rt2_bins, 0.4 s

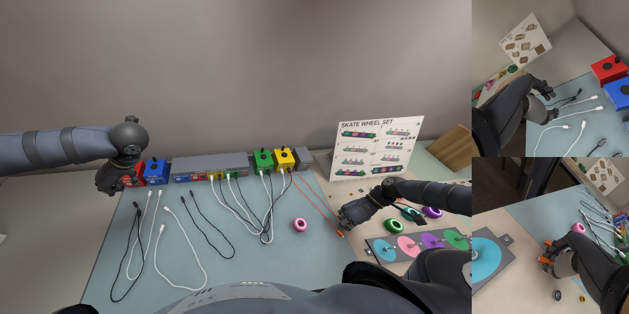R 269 -482 16, -5 -2 -100, -28 96 0, 8, tips 15 33 125, 24 56 126, 6 57 126, -10 40 66, -22 39 59. L 420 300 244, 5 1 -100, 17 -99 0, 24, tips 15 -27 124, 23 -66 125, 6 -67 125, -10 -40 66, -21 -39 60. Base. Head -7 50. Camera 126 -9 681, 64 -8 -77, -12 -99 0

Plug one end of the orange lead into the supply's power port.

0 131 129 149 128 128 128 255 129 139 124 127 123 126 127 126 126 128 128 125 128 128 126 128 128 128 128 128 128 190 128 128 128 128 128 128 128 128 128 128 128 128 128 128 128 128 128 128 128 128
